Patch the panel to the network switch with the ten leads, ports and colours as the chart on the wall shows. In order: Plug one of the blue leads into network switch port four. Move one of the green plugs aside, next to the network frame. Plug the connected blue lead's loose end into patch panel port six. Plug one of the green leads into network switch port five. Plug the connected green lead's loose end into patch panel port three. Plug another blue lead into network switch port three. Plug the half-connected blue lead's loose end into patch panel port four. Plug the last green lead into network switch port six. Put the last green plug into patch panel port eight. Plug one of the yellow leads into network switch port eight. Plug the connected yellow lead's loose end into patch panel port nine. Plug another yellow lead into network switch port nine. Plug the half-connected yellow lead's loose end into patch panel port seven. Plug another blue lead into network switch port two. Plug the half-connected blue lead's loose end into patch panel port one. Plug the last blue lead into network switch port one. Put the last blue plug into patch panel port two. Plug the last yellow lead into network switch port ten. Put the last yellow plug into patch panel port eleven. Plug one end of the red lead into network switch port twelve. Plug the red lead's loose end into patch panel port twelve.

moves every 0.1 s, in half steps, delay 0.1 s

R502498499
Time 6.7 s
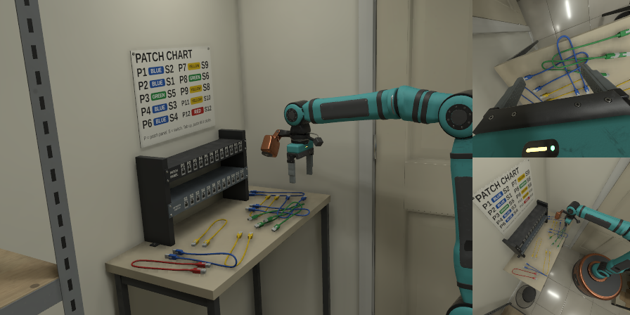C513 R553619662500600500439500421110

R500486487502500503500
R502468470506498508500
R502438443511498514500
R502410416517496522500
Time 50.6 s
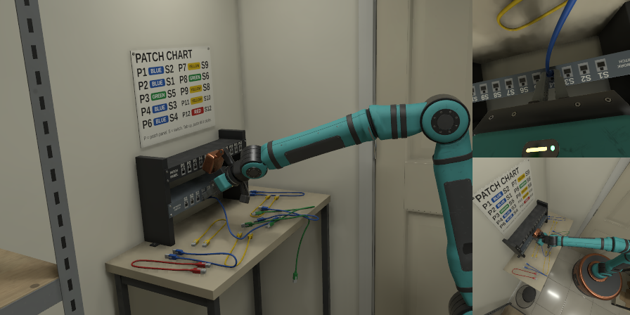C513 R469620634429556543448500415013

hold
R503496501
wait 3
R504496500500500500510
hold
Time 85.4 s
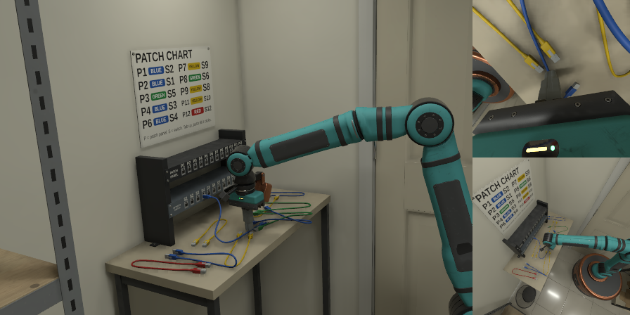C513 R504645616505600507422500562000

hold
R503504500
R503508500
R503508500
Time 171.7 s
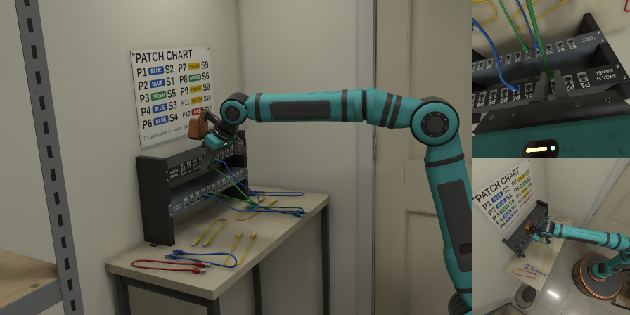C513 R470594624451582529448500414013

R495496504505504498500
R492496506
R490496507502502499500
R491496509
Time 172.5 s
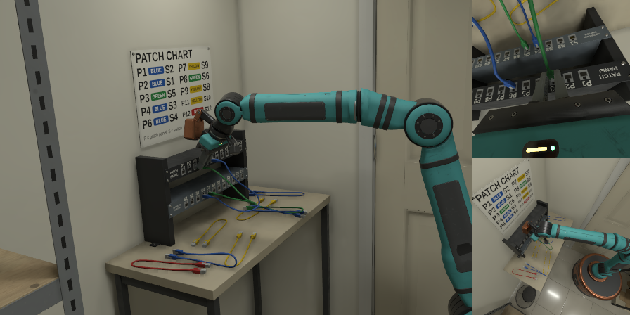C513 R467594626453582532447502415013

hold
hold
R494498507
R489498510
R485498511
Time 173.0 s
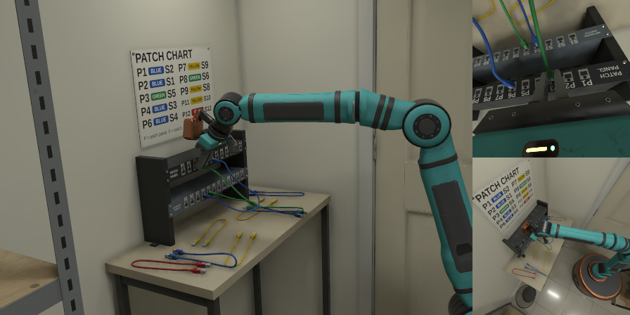C513 R466594626453583532447502415013

R484498512
R487498510
hold
R495498504
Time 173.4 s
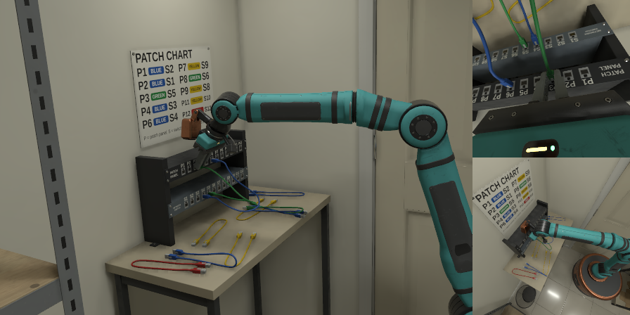C513 R465593627454583531447502416013

R501498502
R504498500
R506498499
hold
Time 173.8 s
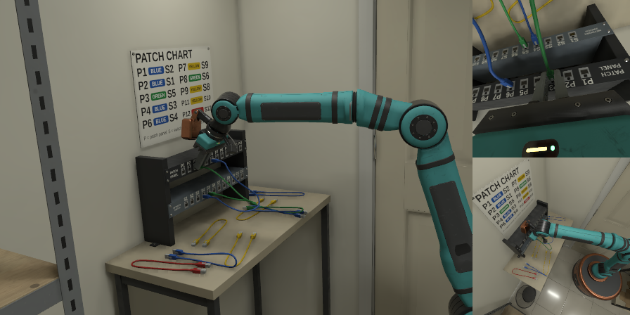C513 R465594627453582532447502415013

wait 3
R506498499
hold
R504496500500500500500
hold
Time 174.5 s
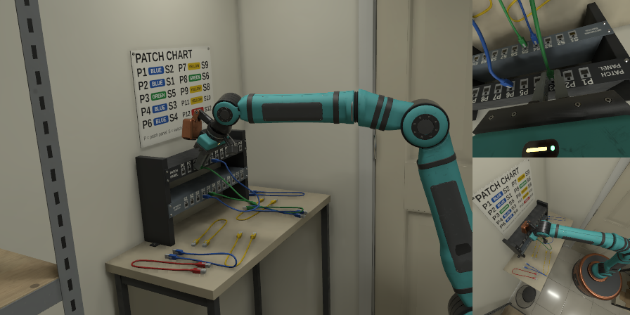C513 R465594627452582532447502415013

hold
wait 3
R504496500499500498510
hold
hold
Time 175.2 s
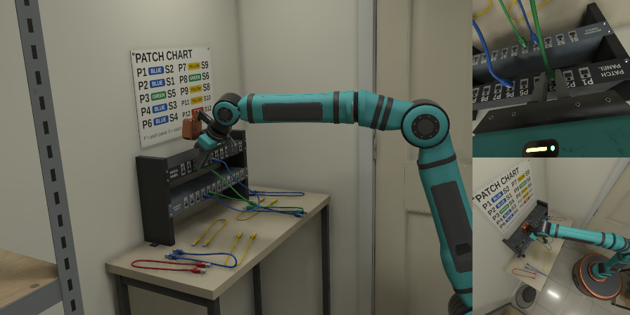C513 R466594627453582532447502415023

R503498501
R506492499
R518474491
R539454484
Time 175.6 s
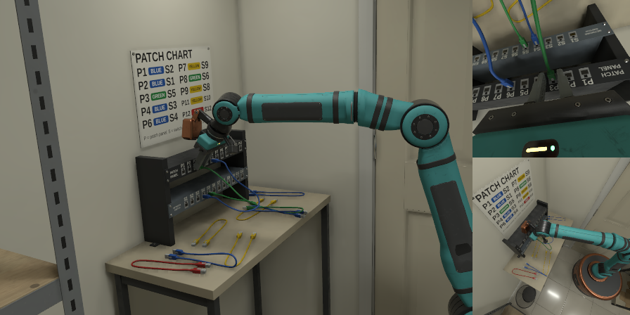C513 R466593627453582532447503415023

R575440480
R612438485499500498500
R647450493496500497500
R671464501
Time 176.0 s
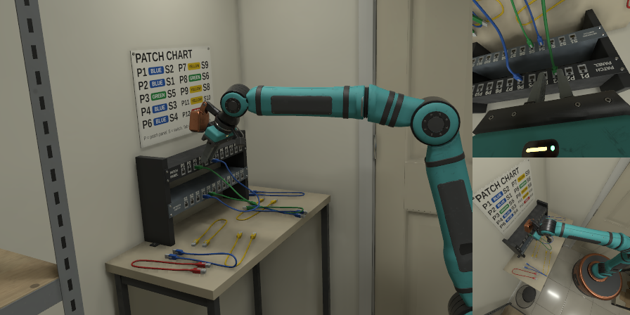C513 R477585624453582532447503415023

R686474505496500495500
R692478509496500495500
R694480508496500495500
R692480509496500495500
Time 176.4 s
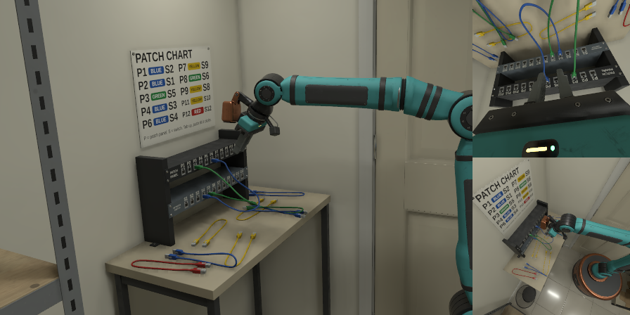C513 R506581625454584530447502415023

R686480510496500495500
R674482508496500495500
R645486507
R608488504496500497500
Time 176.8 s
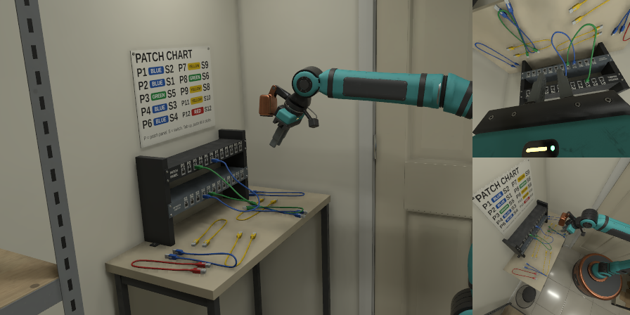C513 R534578627456585528447500415023

R565492502
hold
hold
R506498499
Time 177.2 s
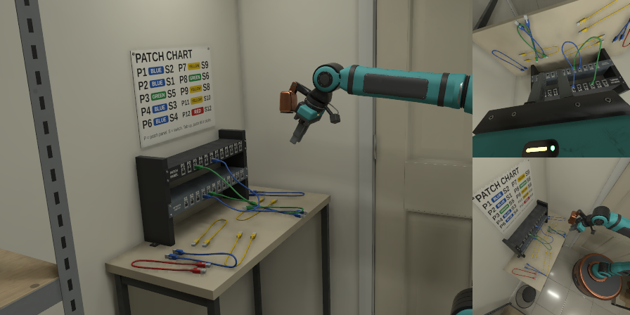C513 R545577627456586527447500415023

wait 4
R501498497
hold
hold
hold
R494514510498496496489
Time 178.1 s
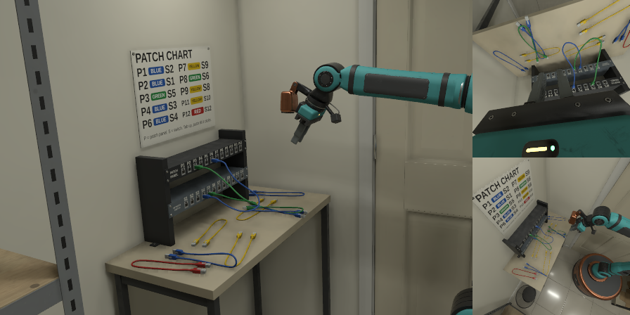C513 R545577627457586527447500415023

R483534524497494493500
R466564545495490489500
R455586560492486484500
R444606571489482481500
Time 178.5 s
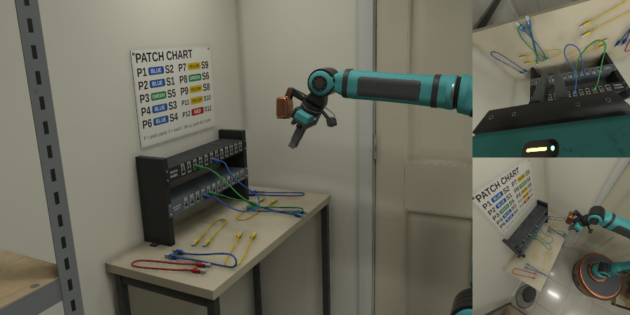C513 R540585632460589523451500413012

R440616578489482479500
R437622584489482479500
R436624585491482478500
R436624586492480477500
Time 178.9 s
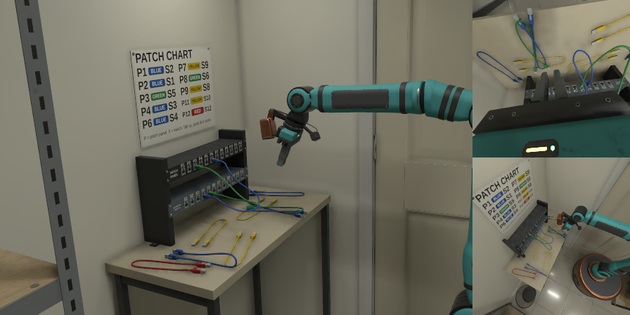C513 R531604645469594514460500408012

R438624583492480477500
R449624569492484482500
R463622551493488485500
R479606529
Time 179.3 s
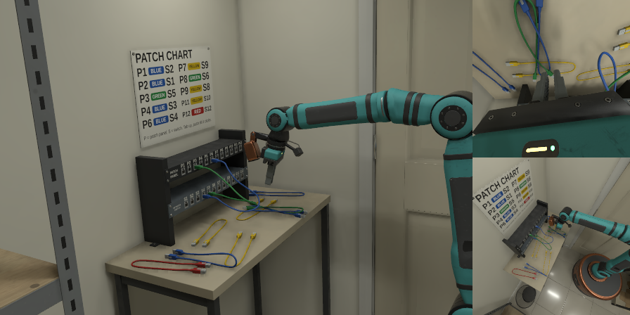C513 R521624657479598507469500405012

R491582513
R497550505
hold
hold
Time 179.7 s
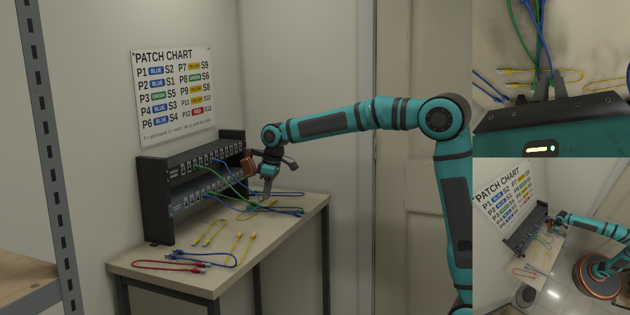C513 R520635659481598506471500404012

R502502499
hold
hold
R502520499
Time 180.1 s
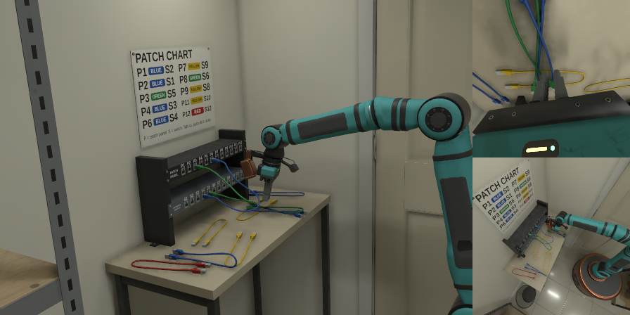C513 R520635659480598506471500404012

R500540500
R500556500
R501558502
R502542499
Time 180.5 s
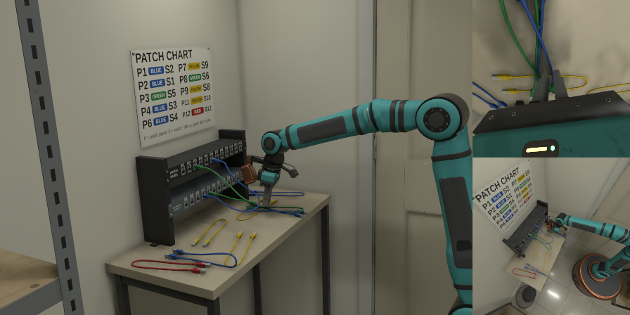C513 R520643659481598506471500404012

hold
hold
hold
R502498499
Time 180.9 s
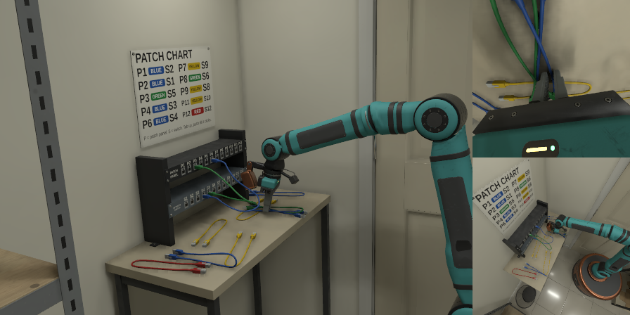C513 R520646659481598506471500404012

hold
R502498499
R502502499
R502506499
R500508500
R500508500
R500506500
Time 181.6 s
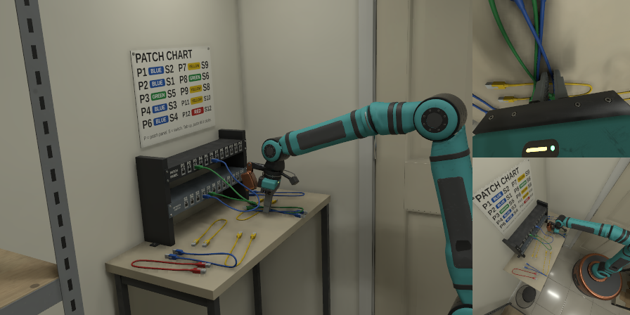C513 R520647659481598506471500404012

hold
hold
R501500498502500499488
hold
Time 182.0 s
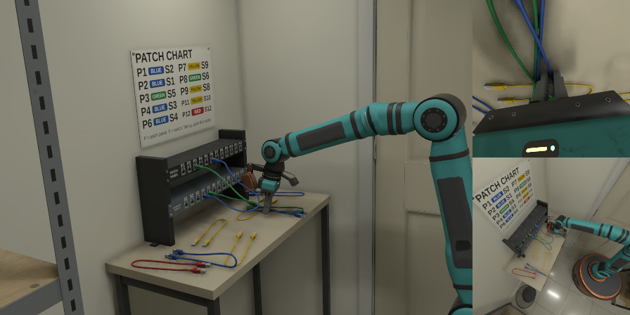C513 R520648659481598506471500404010

hold
hold
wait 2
R490490503
R481482505
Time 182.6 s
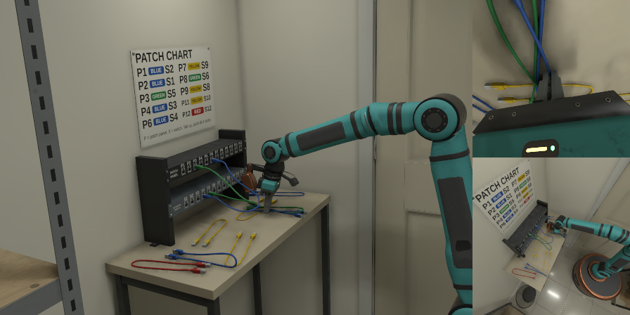C513 R520648659481598507471501404004

R471472508
R467466509499502502500
R469460506499506502500
R472454503501510502500
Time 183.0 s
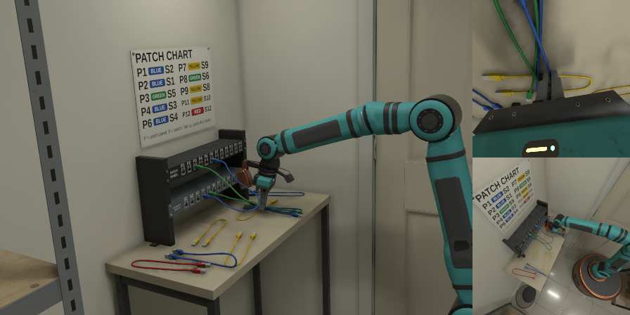C513 R515643661480598506470500405004

R477450498500512500500
R482452497500514500500
R489464497
hold
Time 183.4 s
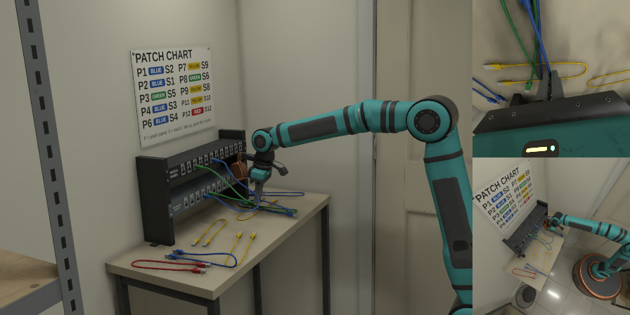C513 R511636661481598508463500407004

hold
hold
hold
hold
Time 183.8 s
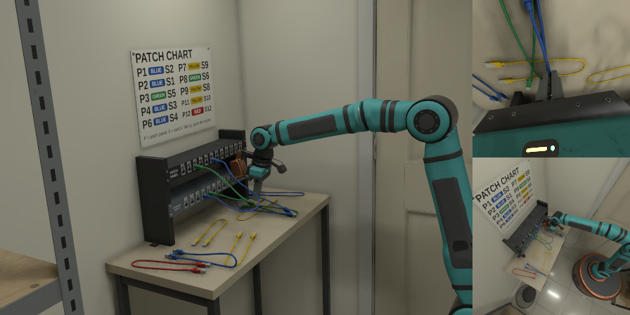C513 R511636661481598508463500407004

hold
hold
hold
hold
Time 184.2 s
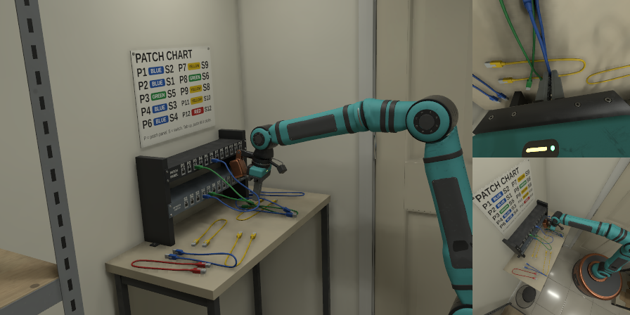C513 R511636661481598508463500407004

hold
R510478503500518500500
R517458507500534500500
R525436510500552500500
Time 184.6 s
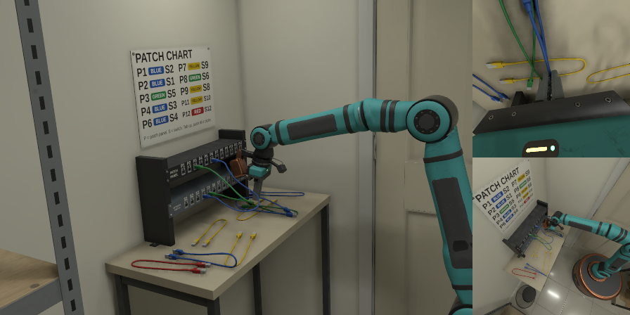C513 R512633661482598509456500410004

R530424513502562499500
R530424514502566499500
R532428513502568499500
R534438511500570500500
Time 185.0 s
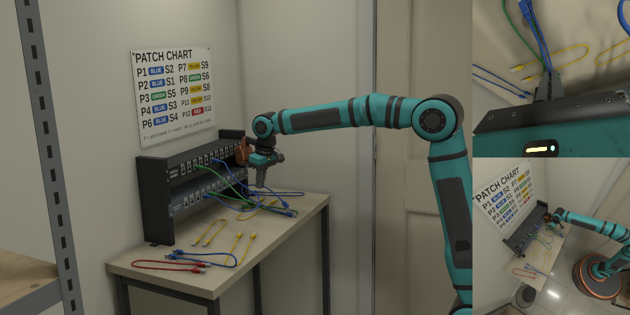C513 R516622663486598515428500430004

R534448510500570500500
R536460508502570501500
R535470506501570498500
R535476504500570500500
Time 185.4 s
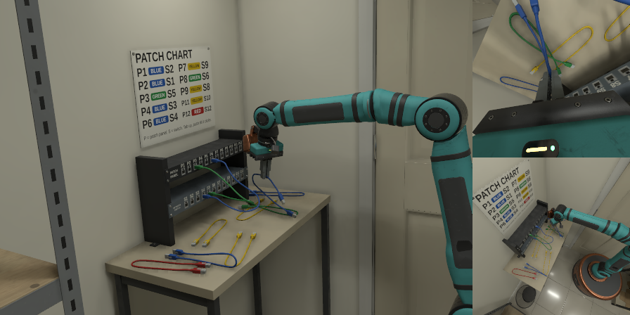C513 R522615665492598519407500462004

R535478505500570500500
R535480504500570500500
R536480505500570498500
R536482503500570498500
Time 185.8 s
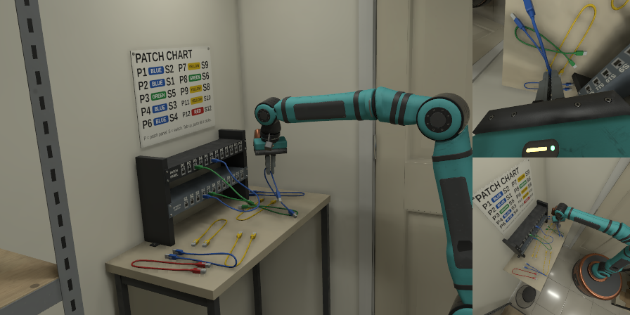C513 R527612665499598521400500500004

R536482504500570498500
R536482504500570500500
R535480503500570500500
R532482504500564500500
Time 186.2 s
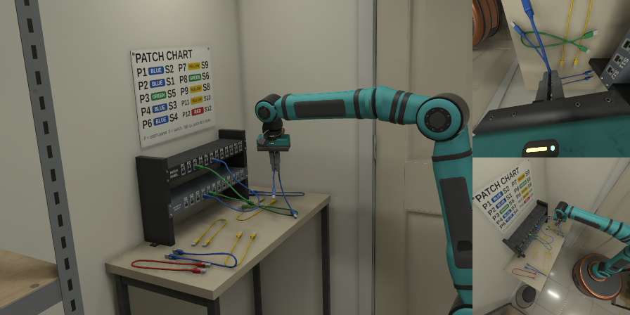C513 R532610666507598519407500537004

R527484503502554499500
R521490502501536497500
R511492499500520500500
hold
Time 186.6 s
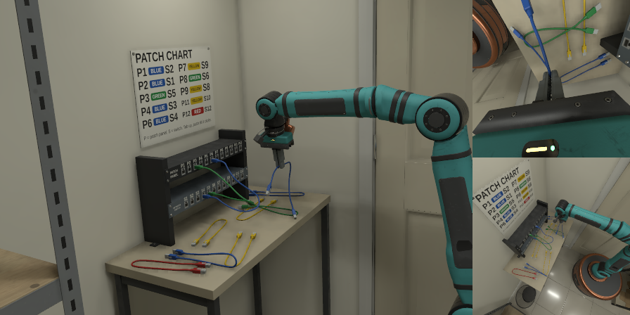C513 R536608667512598517419500558004

hold
hold
hold
hold
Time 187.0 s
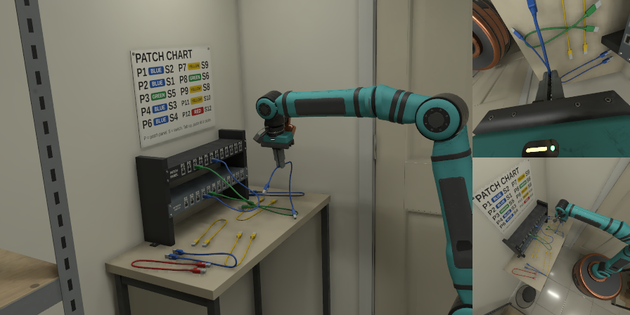C513 R536608667512598517419500559004

hold
R498492497500502500500
R494486492
R486474486500504500500
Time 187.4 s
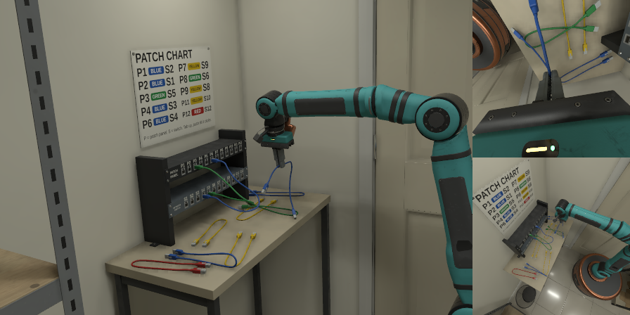C513 R535607666512598517420500560004

R479466480500506500500
R472456473500508500500
R468448468500510500500
R468448469500510500500
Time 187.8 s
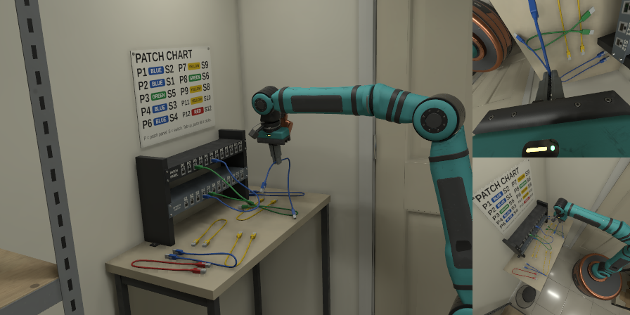C513 R531602663513598516422500563004

R471452471500508500500
R477464477500506500500
R482472483
hold
